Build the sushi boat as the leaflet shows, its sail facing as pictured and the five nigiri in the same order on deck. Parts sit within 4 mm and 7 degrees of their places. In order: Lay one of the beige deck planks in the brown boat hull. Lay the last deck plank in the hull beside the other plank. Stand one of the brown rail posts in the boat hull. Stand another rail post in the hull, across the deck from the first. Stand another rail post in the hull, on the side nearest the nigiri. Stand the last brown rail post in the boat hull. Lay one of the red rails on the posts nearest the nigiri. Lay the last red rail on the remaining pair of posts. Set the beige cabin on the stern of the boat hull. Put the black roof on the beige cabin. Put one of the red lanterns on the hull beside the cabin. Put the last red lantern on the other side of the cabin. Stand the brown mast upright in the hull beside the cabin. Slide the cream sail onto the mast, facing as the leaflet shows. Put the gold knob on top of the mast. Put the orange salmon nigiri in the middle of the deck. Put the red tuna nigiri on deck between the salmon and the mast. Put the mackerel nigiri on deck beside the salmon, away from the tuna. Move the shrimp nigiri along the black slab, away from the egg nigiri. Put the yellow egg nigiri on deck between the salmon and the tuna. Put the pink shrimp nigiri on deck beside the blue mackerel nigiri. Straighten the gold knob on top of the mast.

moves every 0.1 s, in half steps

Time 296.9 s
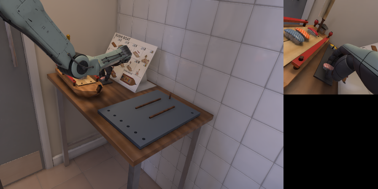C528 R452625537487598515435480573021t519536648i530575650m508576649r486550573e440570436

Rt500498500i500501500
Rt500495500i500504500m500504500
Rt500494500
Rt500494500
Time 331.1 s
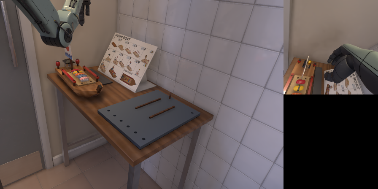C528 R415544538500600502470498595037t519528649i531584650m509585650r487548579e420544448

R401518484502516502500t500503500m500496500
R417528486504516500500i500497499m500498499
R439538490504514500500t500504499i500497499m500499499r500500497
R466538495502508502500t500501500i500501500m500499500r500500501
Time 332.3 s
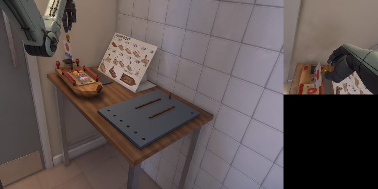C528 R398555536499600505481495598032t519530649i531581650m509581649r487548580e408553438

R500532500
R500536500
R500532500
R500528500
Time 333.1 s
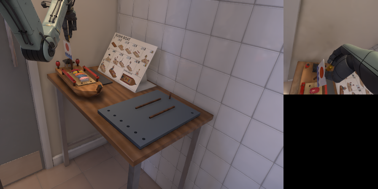C528 R398566536499600505481495598032t519530649i531581650m509581649r487548580e408556432

hold
Rt500502500m500499500
Rt500505500i500496500m500496500
Rt500505500m500496500
Rt500505500i500496500m500496500
Rt500504500i500496500m500496500
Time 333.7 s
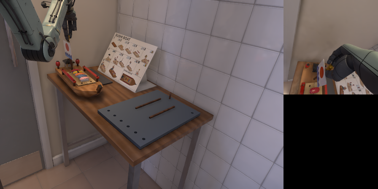C528 R398566536499600505481495598023t520536649i531577650m509577649r487548580e408556432

Rt500504500i500496500m500496500
Rt500504500i500496500m500496500
Rt500504500i500496500m500496500
Rt500505500i500496500m500496500
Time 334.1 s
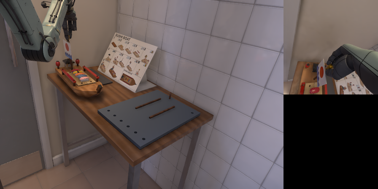C528 R398566536499600505481495598013t520540649i531573650m509572650r487548580e408556432

Rt499500500i500501500m500498500
Rt500504498i500499499r500500499
Rt500506498i499498499m499498499r500500496
Rt500505499i500498500m499499499
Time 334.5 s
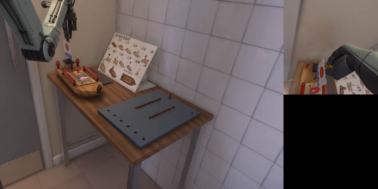C528 R398566536499600505481495598011t520542648i531572649m508571650r487548578e408556432

Rm500498499r500500496
Rr500501497
Ri499498499
Rr500501498
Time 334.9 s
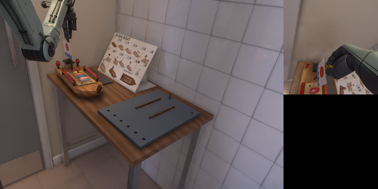C528 R398566536499600505481495598011t519542649i531572650m508571650r487549574e408556432

R502500500
R512500505t501504499
R521500510
R528500519493500505500r500500499
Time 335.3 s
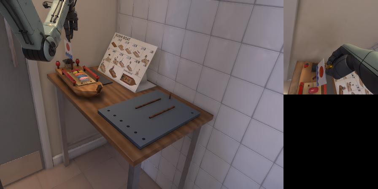C528 R400566537499600505481495598011t520542649i530572650m508571650r487550572e409556433

R530498525491502511500
R520498518493500509500t500504499i500498500m500498499
R507500507i500497500
R496500498500500498500m500497499r500501499
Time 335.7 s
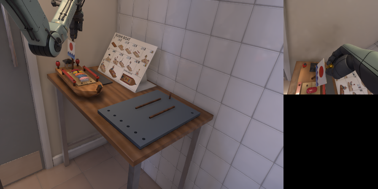C528 R405566541493600500481499598009t520543649i531571650m508571649r487550571e412552438

R493498491504502496500t500505499
R489498489505500494500
R487500489505500494500
R489500491505500494500
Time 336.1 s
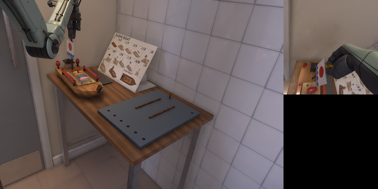C528 R402566539497600503482497598009t520543649i531571650m508570649r487551571e410554435

R493500491504500496500
R495500493502500498500
R496500496
R498500500
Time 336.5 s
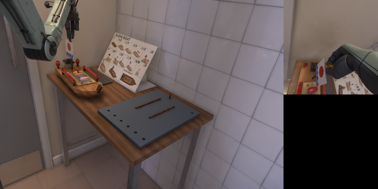C528 R401566538499600505482495598009t520543649i531571650m508570649r487551571e409555433

hold
hold
hold
Rt500504499m500498499
Rt500501500i500499500m500499500
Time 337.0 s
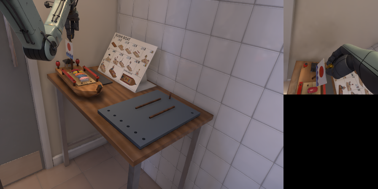C528 R401566538499600505482495598009t520543649i531571650m509570649r487551571e409555433

Rt500499500i500501500m500501500
hold
Rt500499500i500501500m500501500
Rt500499500i500501500m500501500
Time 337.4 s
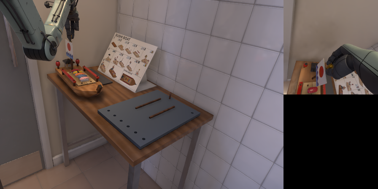C528 R401566538499600505482495598012t520541649i531572650m509572650r487551571e409555433

Rt500497500i500503500m500504500
Rt500493500i500506500m500507500r500499503
Rt500492500i500507500m500507500r500498505
Rt500495500i500504500r500499506
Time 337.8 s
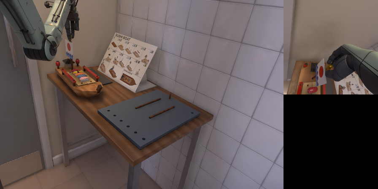C528 R401566538499600505482495598026t519534649i531579650m509579650r487549575e409555433

Rr500499505
Rr500499504
hold
Rr500500501
R500496500
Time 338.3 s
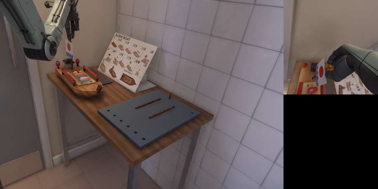C528 R401566538499600505482495598028t519533649i531579650m509580650r487548579e409555433

R500482500
R500464498
R500452498
R504454498
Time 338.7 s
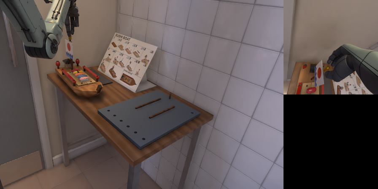C528 R401559537499600505482495598028t519533649i531579650m509580650r487548579e409553437

R529478495498502500500
R555510489496502498500
R576538483496502500500
R582556480496502500500
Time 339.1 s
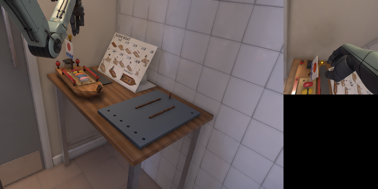C528 R412560535499600503483497599028t519533649i531579650m509580650r487548579e414554436

R574570483496504500500
R555576489
R529566495498502498500
R506548497
